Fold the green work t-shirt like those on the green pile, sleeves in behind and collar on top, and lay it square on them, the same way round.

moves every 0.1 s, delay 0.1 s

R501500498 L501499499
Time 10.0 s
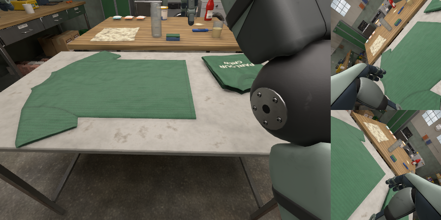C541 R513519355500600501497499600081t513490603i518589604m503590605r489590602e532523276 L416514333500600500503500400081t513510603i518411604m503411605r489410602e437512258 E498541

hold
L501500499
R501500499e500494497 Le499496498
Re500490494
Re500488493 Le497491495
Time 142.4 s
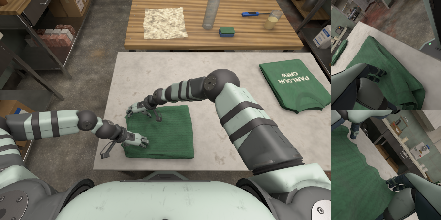C562 R465677333487599500401487500081t513480600i517589604m504590605r490590602e536583308 L464677294490599501401490500081t512511603i518414605m504405604r490413603e388591280 E500562

R500504498500500502500t501516505 Lm500513502r500498500
Rt501516504 Li500499499m500513502
Rt501517504 Li501497499
Rt502517504 Li501495498m500511502
Rt502516504 Li501494498m500511502
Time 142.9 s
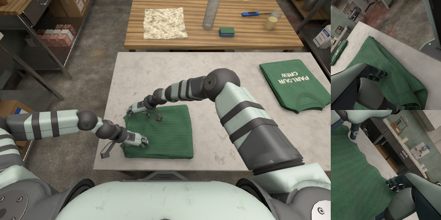C562 R465677334488599501401488500081t512489603i517589604m504590605r490590602e536583309 L464677294490599501401490500081t512511603i518417606m503410605r489411603e388591280 E500562

Li500493498
Li500493497
Li500493497
hold
Rt502512502 Li501494498
Rt502511502 Lm500511503
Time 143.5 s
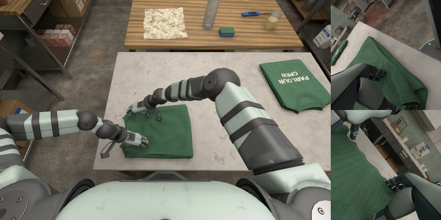C562 R465677334488599501401488500081t513493604i517589604m504590605r490590602e536582309 L464677294489599501401489500081t512511603i517412605m503410605r489411603e388591280 E500562

hold
Rt502510502
hold
Rt502509502 Li500501500m500510502
hold
Rt502508502 Li500501501
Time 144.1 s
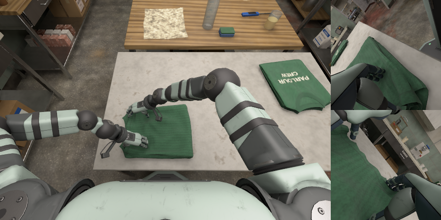C562 R465677334488599501401488500081t513492604i517589604m504590605r490590602e536582309 L464677294490599501401490500081t512511603i518409603m503411606r489410603e388591280 E500562

Lm500509502
Li500499500
Rt502508502 Li500501500
Lm500508501
Li499501500
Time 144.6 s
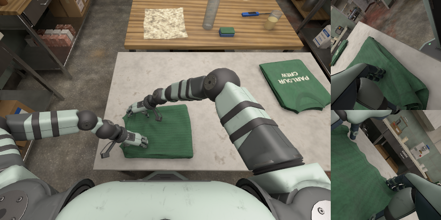C562 R465677334488599501401488500081t513492604i517589604m504590605r490590602e536582309 L464677294490599501401490500081t512511603i518411604m503412606r489410603e388591280 E500562

hold
Rt502507501 Lm500506502
Lm500505502
Li500497499
Lm500504502
hold
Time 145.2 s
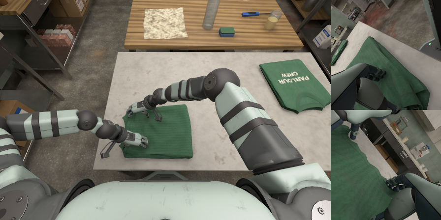C562 R465677334488599501401488500081t513491603i517589604m504590605r490590602e536583309 L464677294489599501401489500081t512511603i517412605m503412605r489410603e388591280 E500562

R499506498t502505501 L496507499i501498499m500504502
R498506498t502504500 L495507499m500504502
R497506498t502502500 L493506499
R496506498 L492506499m500504502
R496505497 L492506499
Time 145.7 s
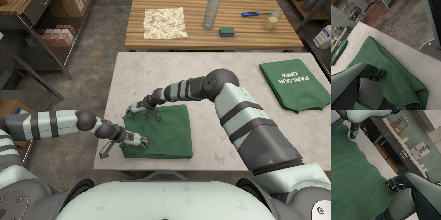C562 R464677334488599501401488500081t513490603i517589604m504590605r490590602e535583308 L463677294489599501401490500081t512511603i518412605m503410606r489410603e387590280 E500562

R496505497 L492506499i500497498
R496505497 L492506499m499507501
R496505497t501505501 L493506498m499508501
R496505498 L493506498
R496504498 L492505499i501496498m500509502
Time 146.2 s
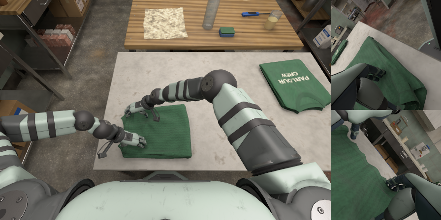C562 R462677334488599501401488500081t513489602i518589604m504590605r490590602e534583308 L461677294489599501401489500081t512511603i517412604m503408605r489410603e386590278 E500562

R496504498 L492505499
R496504498t500505501 L493505499i501496498
R496504497 L493505499i501496498m500509502
R496504497 L493505499i501496497m500510502
R496504498 L493504499i501495497
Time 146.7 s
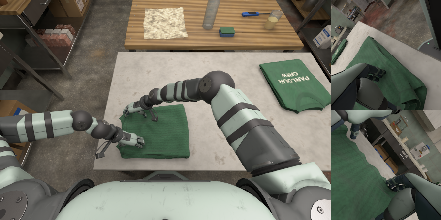C562 R461677333488599501401488500081t513489602i518589604m504590605r490590602e533584307 L459677294489599501401489500081t512511603i518411604m503408605r489410603e385589277 E500562

R496504498 L493504499
R496503498 L493504498i500495497m500510502
R496503498 L493504498
R496503498 L494504499
R497503498 L494504499
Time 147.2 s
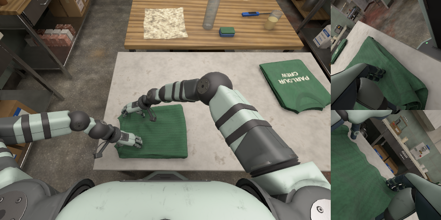C562 R459677333487599501401487500081t513490602i518589604m504590605r490590602e532584307 L457677293489599501401489500081t512511603i518409604m503411605r489410603e384588276 E500562

R497503498 L494504499
R496503498 L494504498i500496498
R496503498 L494504498
R496502498 L493503499
R496502498 L493503499m501507502
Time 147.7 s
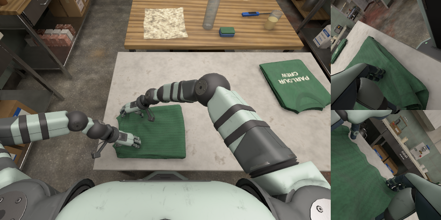C562 R457677333487599501401487500081t513490602i518589604m504590605r490590602e530585306 L455677293489599500401489500081t512511603i518409603m503412605r489410603e384588275 E500562

R496502498 L494503499m501506502
R497502498 L495503498m500505501
R497502498 L494503498i500499499m500505501
R497502498t500503500 L494503499i500501501m500504501
R497502498 L494503499i500501501
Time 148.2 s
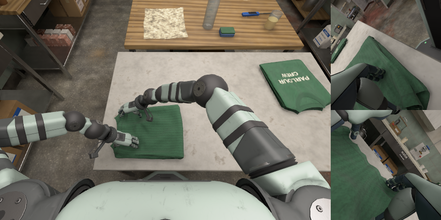C562 R455677333487599501401487500081t513491603i518589604m504590605r490590602e529586306 L453677293488599500401488500081t512511603i518409603m503413606r489410603e383587273 E500562

R497502498 L495503499i500501500
R497501498t500503501 L495502499m500503500
R497501498 L495502499
Lm500502500
Rt501504501
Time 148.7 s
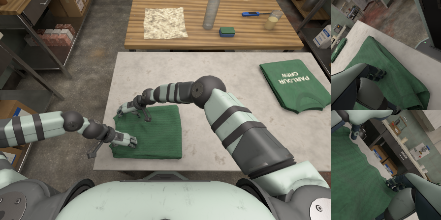C562 R453677333487599501401487500081t512490602i517589604m504590605r490590602e528586305 L452677293488599500401488500081t512511603i517414605m504413605r489410603e382586272 E500562

Rt501504501 Li501497499m500501501
Li501496499
Lm500501501
Li500496499
Lm500501501
hold
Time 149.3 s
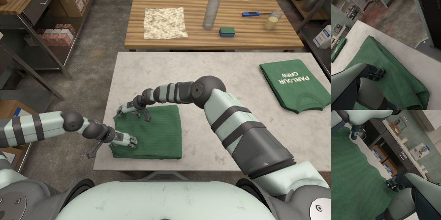C562 R453677333487599501401487500081t512491603i518589604m504590605r490590602e528586305 L452677293488599500401488500081t512511603i518410604m504412605r489410603e382586272 E500562

Lm499500500
Rt502503500
hold
Rt502502500 Li500499499
Lm500500501
Li500499500
Lm500499500
Lm500499500
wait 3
Li500501500
Lm500499501
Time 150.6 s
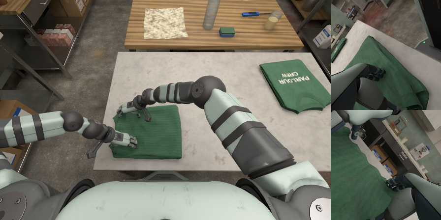C562 R453677333487599501401487500081t513492602i518589604m504590605r490590602e528586305 L451677293488599500401488500081t512511603i518410604m503411605r489410603e382586272 E500562

hold
hold
Lm499498500
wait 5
Li500501500
hold
Lm500498500
Li500501500
Li500502501
Li500504501
Li500501501
hold
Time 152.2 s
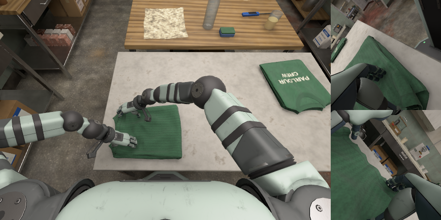C562 R453677333487599501401487500081t513492602i518589604m504590605r490590602e528586305 L451677293488599500401488500081t512511603i518412604m503411605r489410603e382586272 E500562

Li500499500
Lm500498500
Li500500499
Li500501500
Li500502500
Li500503501
Li500504501
Li500504501
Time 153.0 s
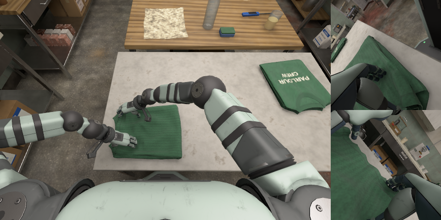C562 R453677333487599501401487500081t513492602i518589604m504590605r490590602e528586305 L451677293488599500401488500081t512511603i517415605m504410605r489410603e382586272 E500562

Li500505501
Li500505502
Li500505502m499497500
Li500505501
hold
Li501502500
hold
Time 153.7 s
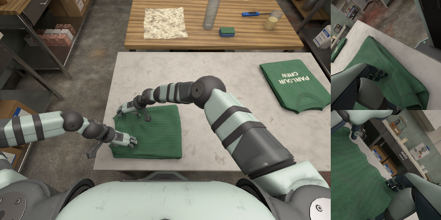C562 R453677333487599501401487500081t513492602i518589604m504590605r490590602e528586305 L451677293488599500401488500081t512511603i517421606m503411605r489410603e382586272 E500562

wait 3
Rt500503502i500499500m500499500 Lt500498501i500501501m500498500
R501497499t500511503i500496501m500495500r500496500 L500498499t500491502i500502500m500503500r500504500
R501493498t500512502i500493501m500492500r500492500 L500494499t500488501i500504499m500507500r500507500
R501490499t500509501i500491501m500490500r500490500 L500491499t500486501i500506499m500511500r500510500
R501488499i500490500m500489500r500490500 L500488499i500501499m500512500r500510500
R501486499t500503500i500495500m500494500r500491500 L501487499t500497500i500501499m500510500r500509500
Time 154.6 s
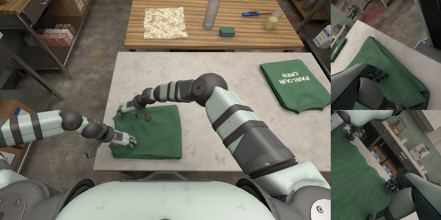C562 R453674332486599500401486500067t513502605i517582605m504582605r490583602e529584305 L451674293487599500401487500066t513499605i518425606m503417605r490417603e382585271 E500562

R501486498t500503500i500496500m500495500r500496500 L501486498t500498500i500502500m500505500r500504500
R502486499t500506500i500496500r500496500 L501486499t500494500m500501500r500504500
R502487499t501522498i500486500m500493500r500495500 L501487499t501477498i500511500m500505500r500505500
R501488499t499500500i500498500m500499500r500498500e504495502 L501488499t500499500i500501500m500501500r500501500
R501489499t500495500 L501490499500499500500t500506500i500498500m500501500
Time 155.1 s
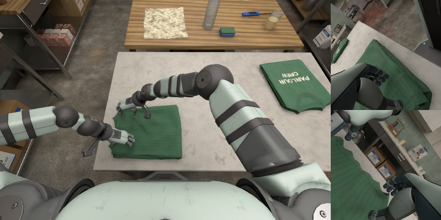C562 R454667333486599501401486500049t513511605i517571605m504573605r490573602e530577307 L451667293487599500401487500048t513488605i518429606m503426605r490427603e381582270 E500562

R501491499500502500500 L501492500500495500500
R502494499500504499500t500495500 L501494500501490500500
R502494500500505499500 L502494500501487500500
R504494501500505500500 L502495501501486499500e496503490
R506495502500505500500 L503495503502485499500
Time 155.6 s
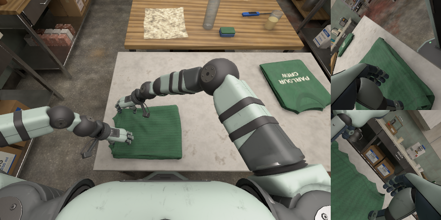C562 R454663333487599501401487505054t513506605i517573605m504573605r490573602e532573307 L451664293487599499402487487054t513494605i518427606m503427605r490426603e379580267 E500562

R507495503499505499500 L503495504502485499500
R508494504499506499500 L504494506502485499500
R509494505500506499500 L505494507502484499500
R510495506500506499500 L506495508501484499500
R512495506500506499500 L506495509501483499500
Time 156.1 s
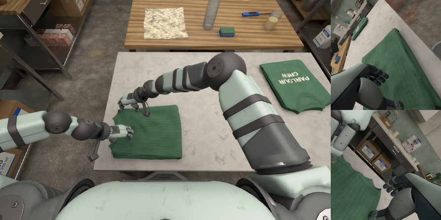C562 R457661335488599501402488515054t513506605i517573605m504573605r490573602e535570308 L453661296489599498409489459054t513494605i518427606m503427605r490426603e378581264 E500562

R514495508500506499500 L507495511502483499500
R516495510500506499500 L508495512502483499500
R517496511499506499500 L509495514502483499500
R518496511499506499500 L509495515502483499500
R519496512500506499500 L510496516502483500500
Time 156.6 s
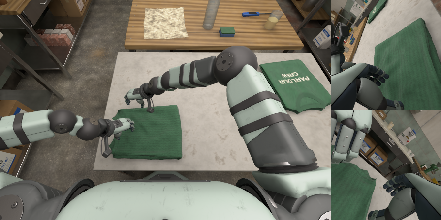C562 R464659340490599502404490525054t513506605i517573605m504573605r490573602e539566309 L456659302492600497425492435054t513494605i518427606m503427605r490426603e380581269 E500562

R521496513500507499500 L510496517502484500500
R522496514500506499500 L511496518501484499500e516504524
R523496514500506499500 L511496519501483499500e518502527
R523497515500506499500 L511497519502483499500
R525497516500506499500 L512496520502483499500
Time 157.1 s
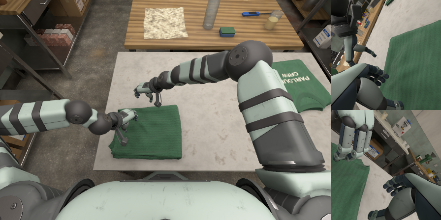C562 R475657348492600502408492537054t513506605i517573605m504573605r490573602e546563309 L461657313494600497451495413054t513494605i518427606m503427605r490426603e388582281 E500562

R525497516499506499500 L513497521501484499500
R526497516499506499500 L513497522502484499500
R526498517500505499500 L513497521502484500500
R525498517500505500500 L513497521501485500500
R526498517500505500500 L513497521501486499500
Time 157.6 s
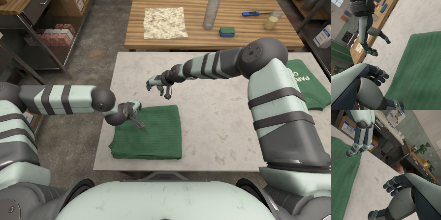C562 R489655357495600502412494547054t513506605i517573605m504573605r490573602e552562309 L467656324496600499479498402054t513494605i518427606m503427605r490426603e404580296 E500562

R526498516500505499500 L513497521502486499500e532492518
R525498516500505499500 L512498520502486499500e534486517
R524498516500505499500 L512498520501487499500e532487513
R524499515500505499500 L512498520501488499500e530489510
R523499515500504499500 L511499519501488500500e531489510
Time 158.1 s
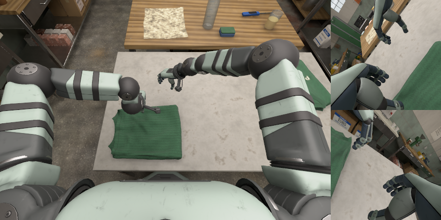C562 R501655366496600502416495555054t513506605i517573605m504573605r490573602e558563309 L473655335498600500502500400054t513494605i518427606m503427605r490426603e421575306 E500562

R522499514500504499500e508509500 L510499518501489500500e529490507
R521499514500504500500 L510500517501490499500e528492507
R520500512500503500500 L509500516501491499500e525493504
R519497514501503499500 L509497516501491499500e526490503
R516499511500503499500 L508499514501492500500e526493502
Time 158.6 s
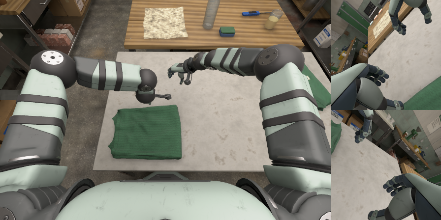C562 R513655374497600502421496561054t513506605i517573605m504573605r490573602e563566309 L479655346499600501523501403054t513494605i518427606m503427605r490426603e436569309 E500562

R515499509500503499500 L507499512501493500500e524494501
R509499505 L504499507
hold
R499499498500500500500 L499500498500500500500
hold
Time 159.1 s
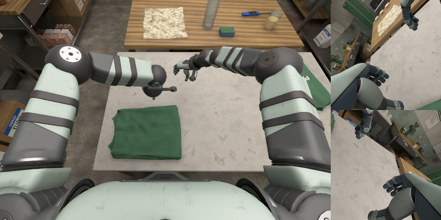C562 R520655379498600502423497564054t513506605i517573605m504573605r490573602e563568309 L482655353499600502534502406054t513494605i518427606m503427605r490426603e444566310 E500562

hold
hold
R499499499 L499499499
hold
hold
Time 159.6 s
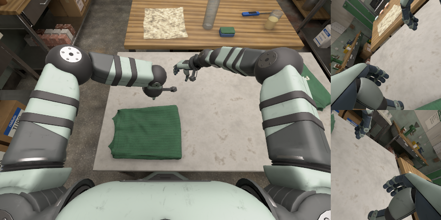C562 R520655379498600502423497564054t513506605i517573605m504573605r490573602e563568309 L482655353499600502534502406054t513494605i518427606m503427605r490426603e445566310 E500562

hold
hold
B499498505
B497493514
B495488525
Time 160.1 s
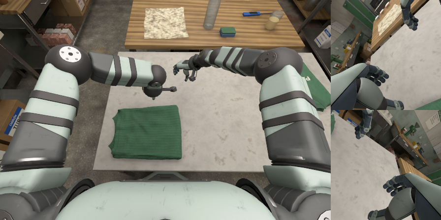C562 R520655379498600502423497564054t513506605i517573605m504573605r490573602e564568308 L482655353499600502534502406054t513494605i518427606m503427605r490426603e445566310 E500562

B494483534
B493479543
B491474551
R500499499 B490471559
B489467566
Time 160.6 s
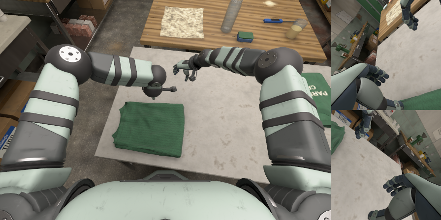C562 R520655379498600502423497564054t513506605i517573605m504573605r490573602e564568308 L482655353499600502534502406054t513494605i518427606m503427605r490426603e445566311 E500562

B488465571
B487462575
B487462577
B487460580
B488460580
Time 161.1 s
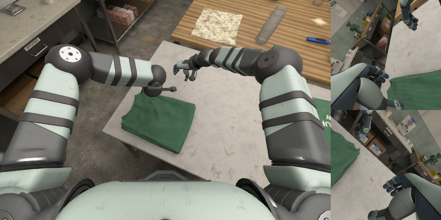C562 R520655379498600502423497564054t513506605i517573605m504573605r490573602e563568309 L482655353499600502534502406054t513494605i518427606m503427605r490426603e445566310 E500562

B488460579
B488462577
B488464573
B488465570
B489468564
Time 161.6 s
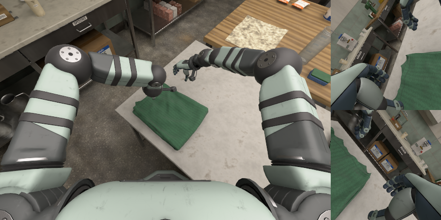C562 R520655379498600502423497564054t513506605i517573605m504573605r490573602e564568308 L482655353499600502534502406054t513494605i518427606m503427605r490426603e445566312 E500562

B490472556
B492476548
B493480540
B494485532
B496490522
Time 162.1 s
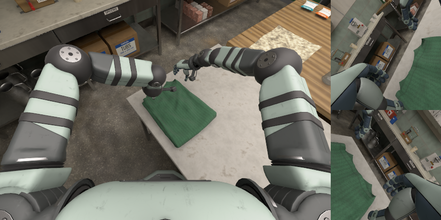C562 R520655380498600502423497564054t513506605i517573605m504573605r490573602e563568308 L482655353499600502534502406054t513494605i518427606m503427605r490426603e444566311 E500562

B498495512
hold
hold
hold
hold
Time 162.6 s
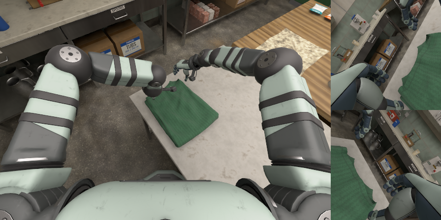C562 R520655379498600502423497564054t513506605i517573605m504573605r490573602e563568309 L482655353499600502534502406054t513494605i518427606m503427605r490426603e445566310 E500562

hold
R500504498 L500504499
R500509499 L500509499
R499514499 L500514499
R499516499500499500500 L501516500500499500500
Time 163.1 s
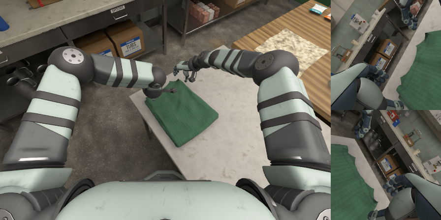C562 R520657380498600502423497564054t513506605i517573605m504573605r490573602e563570309 L482658353499600502534502406054t513494605i518427606m503427605r490426603e445568310 E500562

R500518499 L501518500
R500518499 L500518500501499500500
R499518499 L500518499
R499517499 L500517499
R500514498 L500514499
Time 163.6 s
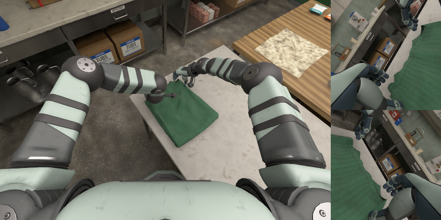C562 R520667380498600502423497564054t513506605i517573605m504573605r490573602e560579309 L483667353499600502535503406054t513494605i518427606m503427605r490426603e448574310 E500562

R500510498500499500500 L501510499
R500505499 L500506499
hold
hold
hold
R500500497 L500500498
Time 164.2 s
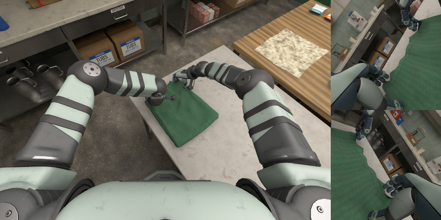C562 R520672380498600502422497563054t513506605i517573605m504573605r490573602e558585308 L483672353499600503535503406054t513494605i518427606m503427605r490426603e449578310 E500562

R500501496 L501502497
R501503496 L501503496
R501503497 L501503497
R501504497 L500505497
R500505497 L500506497
